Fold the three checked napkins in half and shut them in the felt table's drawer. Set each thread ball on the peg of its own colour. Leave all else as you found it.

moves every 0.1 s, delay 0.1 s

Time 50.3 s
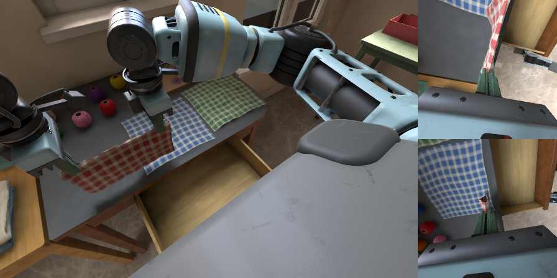C554 R474595324499600500558500418002e550554338 L433595295500600500558500419002e392540230 E465553

R525501506 L524501504e511499515
R525502506 L524502504
R525501506 L523501505
R525500507 L523501505
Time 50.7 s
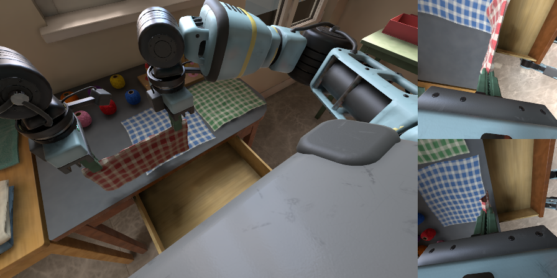C554 R485595326499600500558500418002e561555339 L443595298500600501558500418002e397539236 E465553

R525501506 L524502504
R525502506 L524501504
R525501506 L524501505
R525501506 L524502505
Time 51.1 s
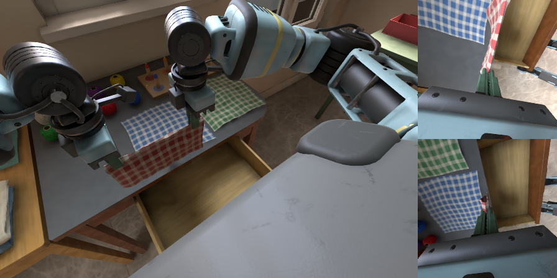C554 R496596329499600499558500419002e572555338 L454595300500600501558500418002e403539242 E465553

R525502506 L523502504
R524503506 L523503504
R522504506 L522504504
R519508506e520498495 L518508504
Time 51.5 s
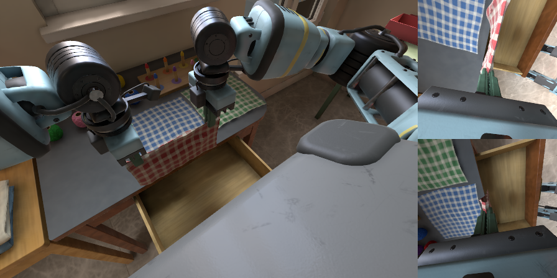C554 R506597331500600499558500418002e582555337 L464596302500600501558500418002e409540248 E465553

R515512505 L514512504
R510517505 L510517504
R507520504 L507521503
R505522504 L505523503
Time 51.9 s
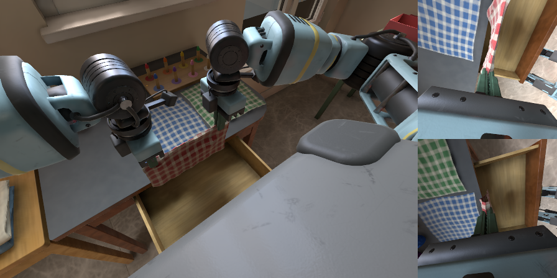C554 R511604333500600499558499418002e588557335 L469604304500600501558500418002e413544251 E465553

R504524503 L504524503
R504525503 L503526502
R503524503 L503525502
R503524503 L503525503
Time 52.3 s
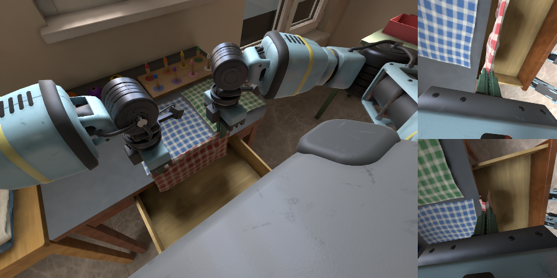C554 R512615333500600499558499419002e590561333 L471614305500600500558500418002e415550253 E465553

R504523504 L503525503
R503520503 L503521502
R502515502 L502516502
R501510501 L501511501
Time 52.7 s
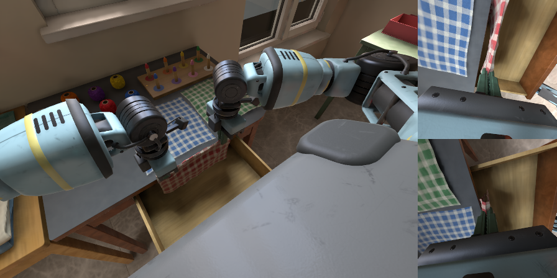C554 R513624335500600499558500418002e591564332 L472623306500600500558500418002e417555253 E465553

R501506500 L501507500
R501503500
L500501500
hold
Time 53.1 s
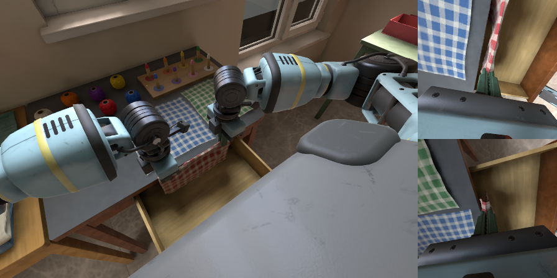C554 R514625335500600499558500418002e591565332 L473625306500600501558500418002e418556254 E465553

hold
hold
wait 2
R500501500 L500501500
R500502500
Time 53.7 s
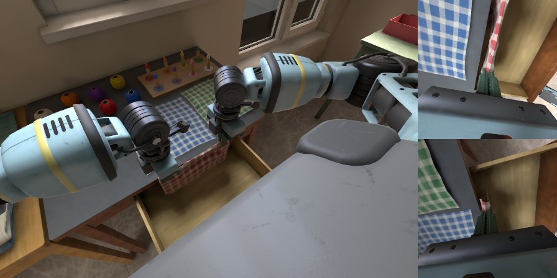C554 R514625335500600499558500418002e591565332 L473625306500600501558500418002e418556254 E465553

R501503499 L501503499
R502505499 L502505498
R502507498501500500500 L502507497499499500500
R503507497 L503507496
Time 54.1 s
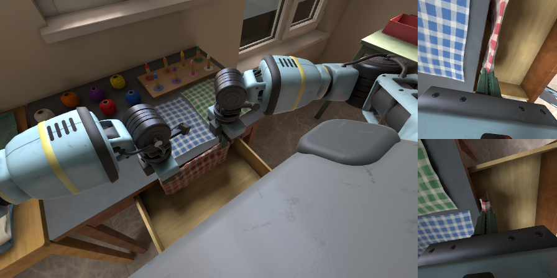C554 R514628334500600500558500419002e592565332 L473627305500600500558500419002e418557254 E465553

R504507495 L503507495
R504506495 L504506495
R504505494 L504506494
R504505494 L504506493
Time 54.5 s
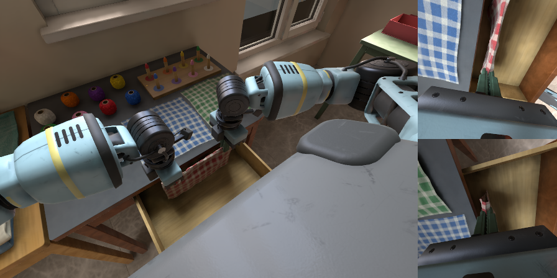C554 R516630332500600500558500418002e593566331 L475630303500600500558500419002e419559253 E465553

R505505494 L504505493
R505505493 L505504493
R505504493 L505504493
R505504493 L505504493
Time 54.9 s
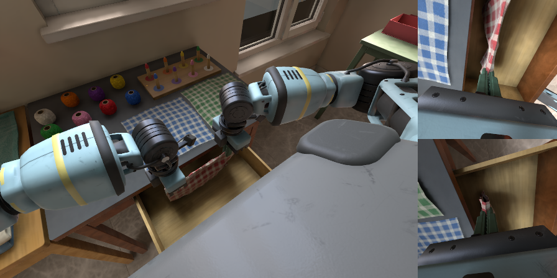C554 R518632329500600500558500418002e595567330 L477632300500600500558500419002e419560253 E465553

R505505493 L505505493
R505505493 L504505493
R505505494 L504505493
R505505494 L504506494
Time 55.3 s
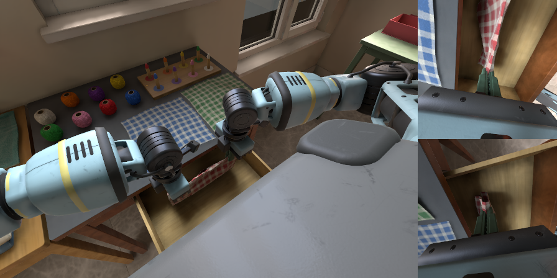C554 R520635326500600500558500419002e597567329 L479634297500600500558500419002e419562253 E465553

R504506494 L504506494
R504507495 L504506494e502500501
R504507495 L504506494
R504506495 L504506494
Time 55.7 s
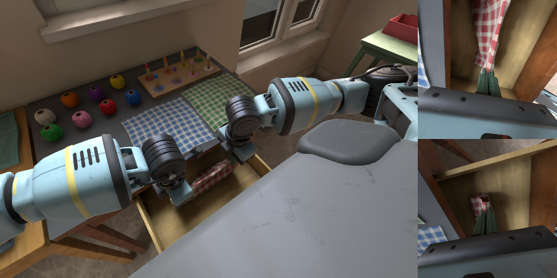C554 R522637323500600500558500419002e598568328 L481637294500600500558500419002e419562253 E465553

R504507494 L504507494
R504507494 L503507495
R504507495 L503507495
R504507495 L504507494
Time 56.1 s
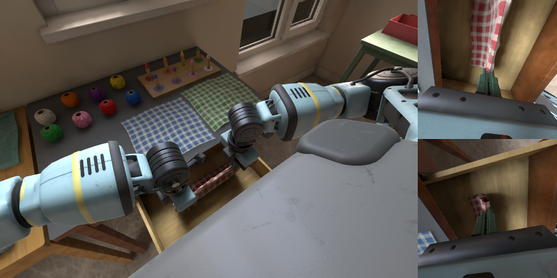C554 R524641321500600500558500419002e599569327 L483640292501600500558499419002e420564253 E465553

R504507494 L504507494
R504507495 L503507494
R504507495 L503507494
R504507495 L504507494
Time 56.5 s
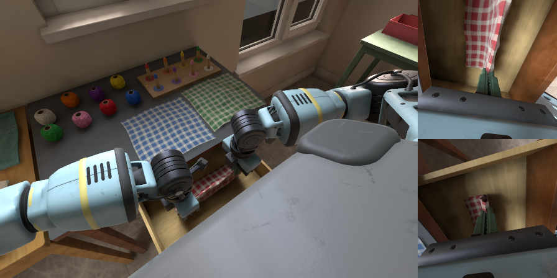C554 R525644318500600500558500419002e600570326 L485643289501600500558500419002e421567253 E465553

R505507495 L504507495
R505507494 L504507495
R504506494 L504507494
R504506495 L503507494
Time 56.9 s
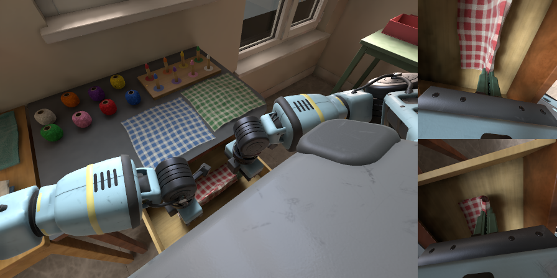C554 R527647316500600500558500419002e602571325 L487647287501600500558499419002e422569253 E465553

R504507495 L503507494
R504507494 L504506494
R504506494 L505506494
R505505494 L504506494500500501500
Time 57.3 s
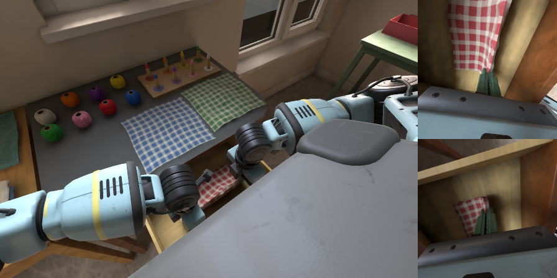C554 R529650313500600500558500419002e603572324 L488649284501600500558499419002e423571252 E465553

R505505494 L504505493
R505505494 L504505493
R505505493 L504505493
R505505493 L504505493
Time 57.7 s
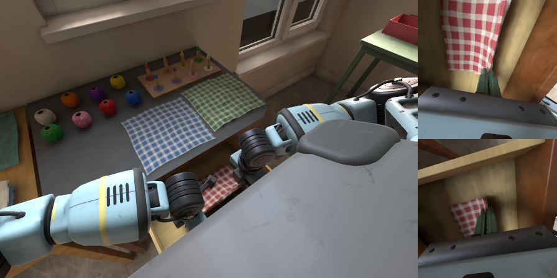C554 R531652310500600500558500419002e604573323 L490652281500600500558500419002e424572252 E465553

R504504495 L504504494
R503503497 L503503495
R502503498 L502502497
R502502498 L501501498
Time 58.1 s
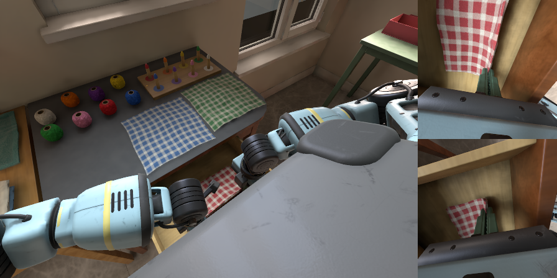C554 R533653309500600500558501419002e605573322 L492653279500600500558500419002e424574252 E465553

L500501499
hold
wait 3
R501501499 L500501499
R502501498 L501502498
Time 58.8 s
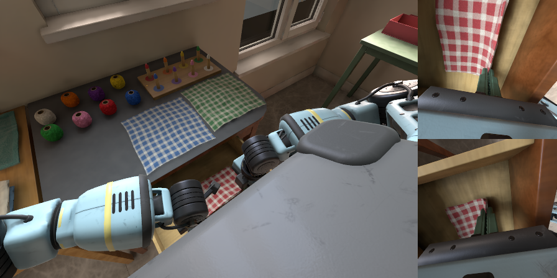C554 R533654308500600500558500419002e605573322 L492654279500600500558500419002e425574252 E465553

R502502498 L502502497
R502502498 L502502497
R502502498 L501503497
R502501498 L501502497
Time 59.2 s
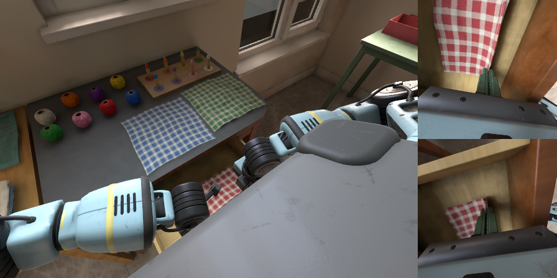C554 R534655307500600500558500419002e605574322 L493655278500600500558500419002e425575252 E465553

R501501499
R501501500499500499500
R500500500
R500499501500500500500
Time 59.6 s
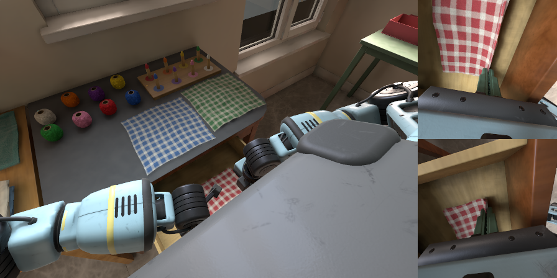C554 R534655307500600499558499419002e605574322 L493655278500600500558500419002e425575252 E465553

hold
R500500500500500500520 L500500500500500500520
hold
hold
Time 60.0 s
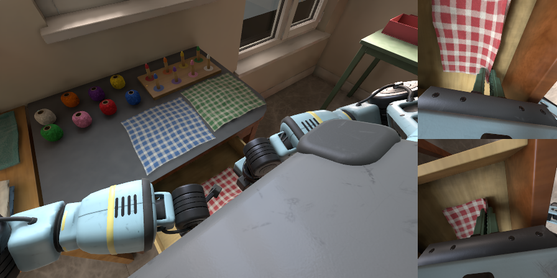C554 R534655307500600499558499419017e605574322 L493655277500600500558500419022e425575252 E465553

R500500500 L500500500
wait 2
R500498500 L500498500
R500496500 L500496500
R500493500 L500493501
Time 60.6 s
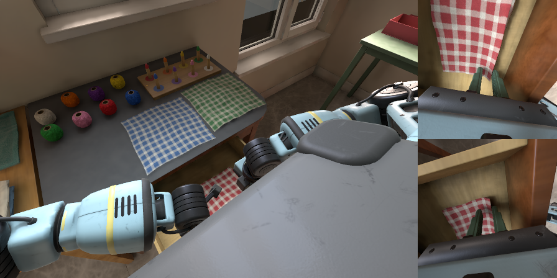C554 R534654307500600499558499419022e606573322 L493654277500600500558500419022e425574252 E465553

R499489500501500500500 L500489501
R499484501 L499485501500501500500
R499482502500500500503 L499482501500501500503
R498481503 L498481503
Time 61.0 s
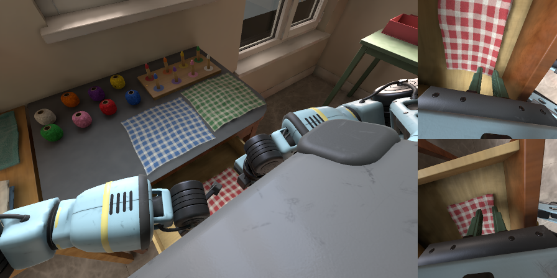C554 R534649307500600500558500419022e606571322 L493649278500600500558500418023e423571253 E465553

R497482505500500500505 L497482505
R494484507 L495483508
R493485510500500500504e495492506 L493484509500500500506
R492485511 L492485511
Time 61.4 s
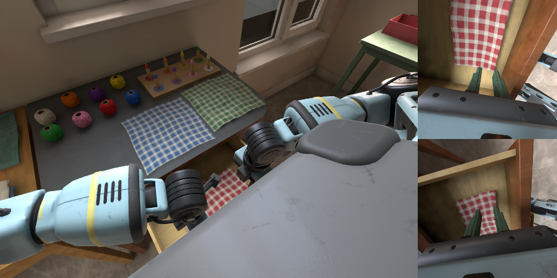C554 R532641310500600500558500419032e606568324 L491641281500600500558500418031e421566253 E465553

R492485511500500500504 L493485511500500500504
R492485511 L493485511e497487502
R493485511500500500504 L492486511500500500504
R493485511 L492486511
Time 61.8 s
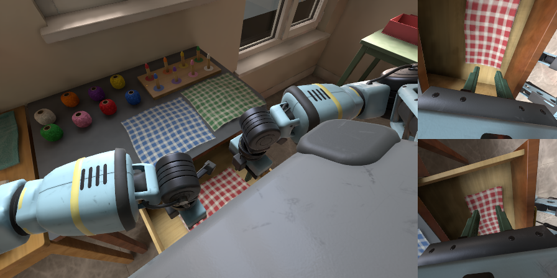C554 R528634314500600500558500418040e604565326 L488634285500600500558500418039e420561254 E465553

R492486511500500500503 L492485511500500500504
R492486511 L492485512
R492486511500500500504 L493486512500500500504
R492485511 L493486511
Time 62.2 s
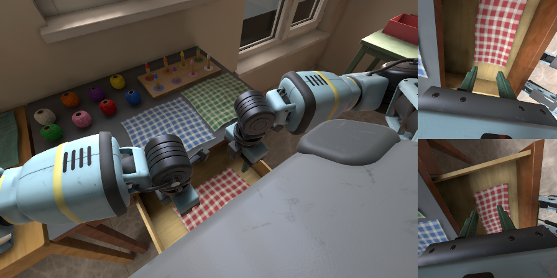C554 R525627319500600500558500418047e601564328 L484627290500600500558500418047e418557254 E465553

R493485511500500500503 L492486511
R493488509 L494488509
R495491507 L496490507500500500503
R497494505 L497493505
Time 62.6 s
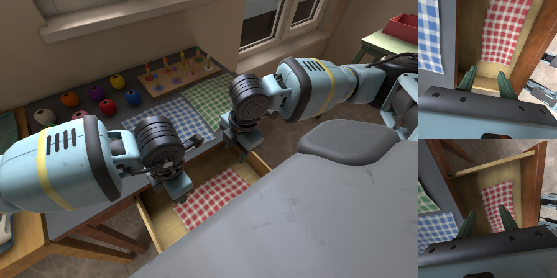C554 R522621324500600500558500419050e599562329 L481622295500600500558500418050e417554254 E465553

R498496503 L497496503
hold
hold
hold
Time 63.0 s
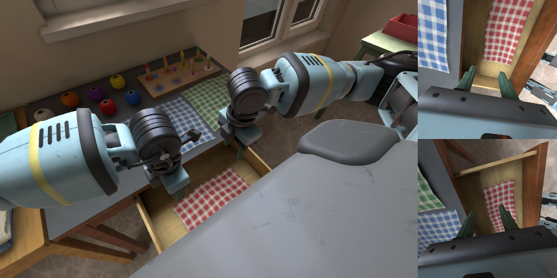C554 R521620325500600500558500419050e599562329 L480620296500600500558500418050e417554253 E465553

hold
R499500499 B500499500
R498500499 L499500499
R498500499 L498500498 B500498500
R497500498 L497500497 B500496500
R497500497 L496500498 B500495500
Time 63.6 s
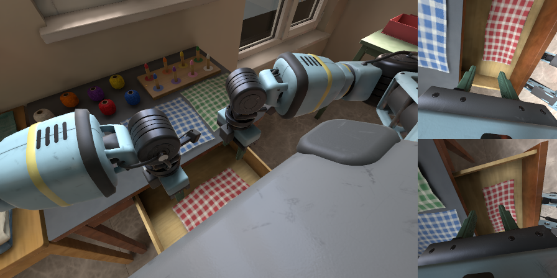C554 R520620324500600500558500418050e598563330 L480620295500600500558500418050e417554253 E465553

R497500497 L496500498 B501495500
R495500496 L496500496 B501494500
R494500496 L494500495 B500494500
R494500496 L494500496 B500493500
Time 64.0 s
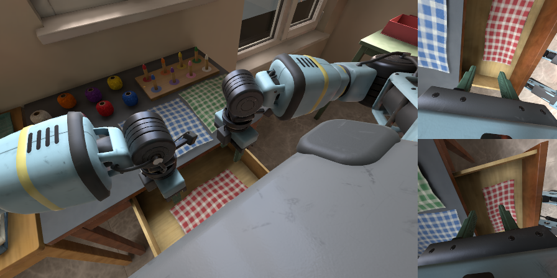C553 R512618322500600500557500418050e590561330 L472618293500600500557500418050e408551252 E465553

R494500494 L494500495 B500492500
R493501494 L493501494 B501491500
R492501494 L492500494 B501490500
R492500494 L491500494 B501490500
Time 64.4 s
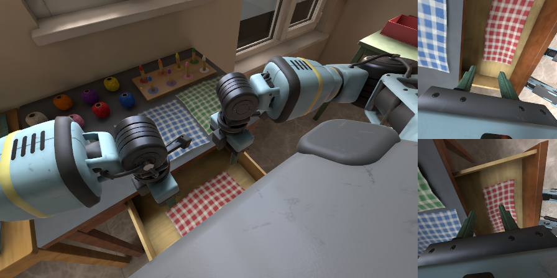C553 R513616322500600500558500419050e590561334 L473616293500600500558500418050e409549251 E465553

R492500493 L491500493 B500489500
R491500492 L491500492 B500488500
R490500492 L491500492 B501488500
R490500492e486502503 L490500492 B501488500
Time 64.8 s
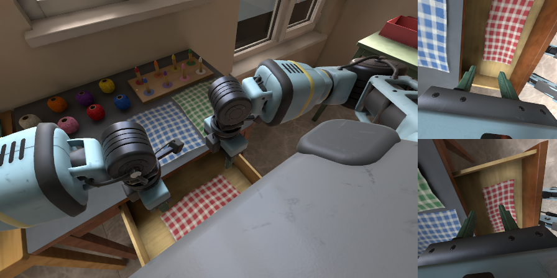C553 R509616321500600500558501418050e585563337 L469616292500600500558500418050e405549251 E465553

R489500492e485501503 L489501492 B501487500
R489500491e485502503 L489500491 B501486500
R489500491500500500500 L489500491 B501485500
R488500491 L488500491 B500485500
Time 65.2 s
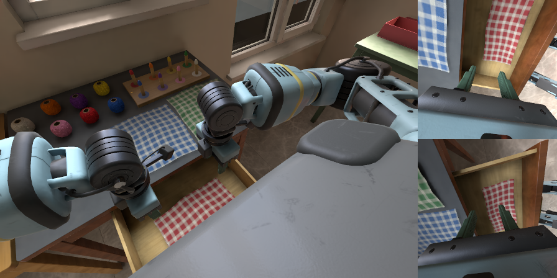C554 R504616314500600500558500418050e579564335 L464616285500600500557500418050e400548244 E465553

R488500491 L487500491 B500485500
R487500490 L487500490 B501485500
R487500490 L487500490 B501484500
R487500490 L487500490e490494489 B501484500
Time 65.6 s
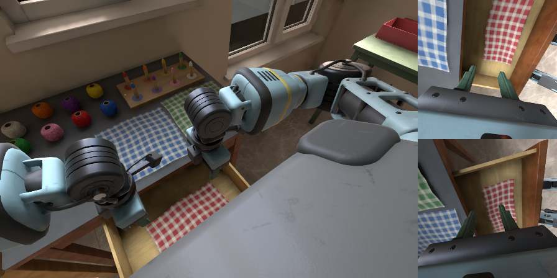C554 R501616308500600501558500418050e574566335 L460617280500600500557500418050e397549237 E465553

R487500489 L487500490e490495488 B501484500
R487500489 L487500489 B501483500
R486500489 L486500489 B501483500
R487500489 L487500490 B501483500
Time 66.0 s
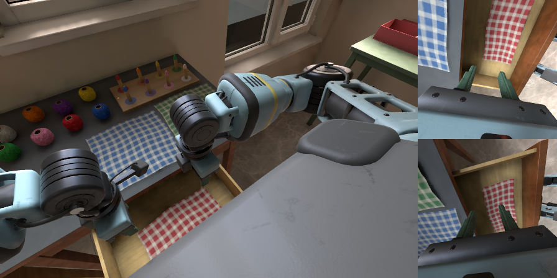C553 R491613307500600501558500418050e561565338 L450613278500600500557500418050e388544234 E465553

R487500489 L486500490 B501483500
R486500489 L486500489 B501483500
R486500489 L486500489 B501483500
R486500490 L487500489 B501483499
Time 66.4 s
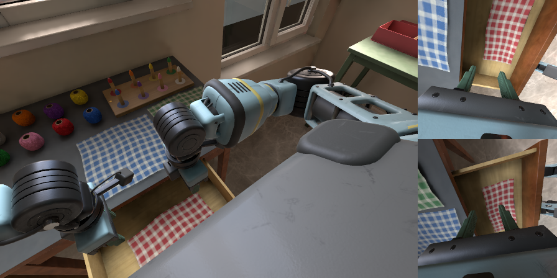C553 R487615302500600501557501418050e555569337 L446615273500600500557500418050e385546227 E465553

R487500490 L487500489 B501483499
R487500489 L487500490 B501483500
R487500489 L486500490 B501484501
R486500490 L486500490 B501484500
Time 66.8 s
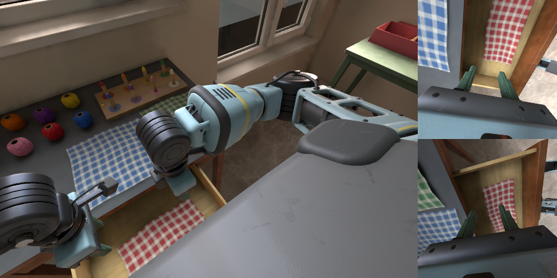C553 R480615293500600501557501418050e546570332 L439615265500600500557500418050e381545216 E465553

R486500490 L487500490 B501484500
R487500490 L488500490e494495485 B501484500
R488500490 L488500490 B501484500
R488500490 L487500490 B501484500
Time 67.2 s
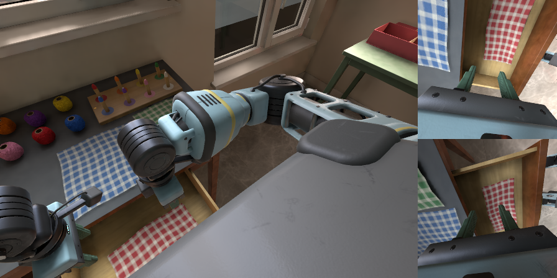C553 R470616292500600501558501418050e535572332 L430616263500600500557500418050e375545212 E465553

R488500490 L488500490 B500485500
R489500491 L489500491 B500486500
R489499491 L489500491 B501486500
R489499491 L489500491 B501487500
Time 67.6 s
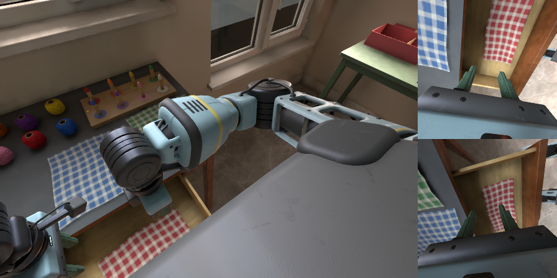C553 R471616285500600501558501418050e534573328 L430616256500600500557500418050e378545202 E465553

R489500493499500500500 L489500492 B501487500
R490500492e488498496 L490500492 B501488500
R491500492500500500500 L491500493 B501488500
R491500493 L491500493 B500489500
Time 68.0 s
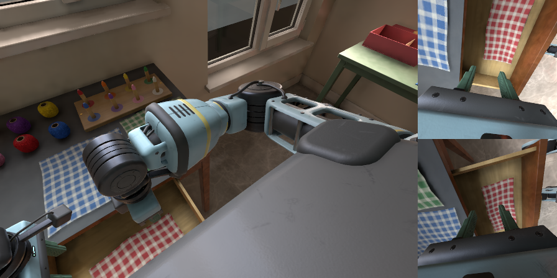C554 R464617282500600500557500418050e527573326 L424617254500600500557500418050e374545197 E465553

R492500494 L491500494 B500490500
R493500493 L492500494 B501490500
R493500494 L493500494 B501491500
R493501495 L493501495 B500492500
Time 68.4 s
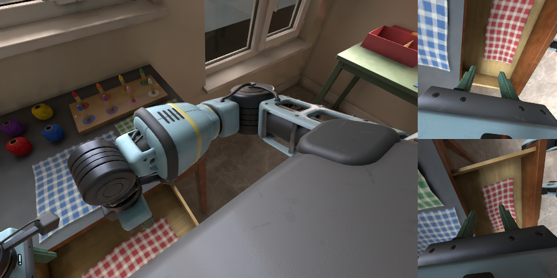C553 R461614281500600500558500418050e523570326 L420614253500600500557500418050e374542193 E465553

R493500495 L494500495 B500492500
R494500495 L495500495 B500493500
R496500497 L495500497 B501494500
R496500497 L496500497 B501495500
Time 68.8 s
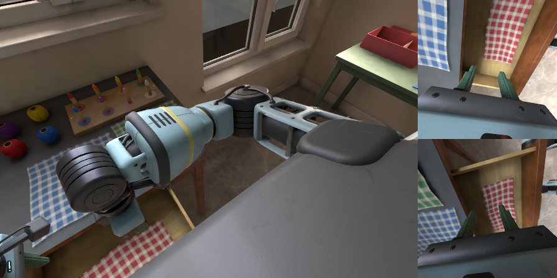C554 R459613277500600500558500419050e520569323 L418613249500600500558500418050e374541188 E465553

R496500497 L496500497e500495497 B500496500
R497500498 L497500497e500496497 B500496500
R498500498 L498500498 B500497500
B500498500
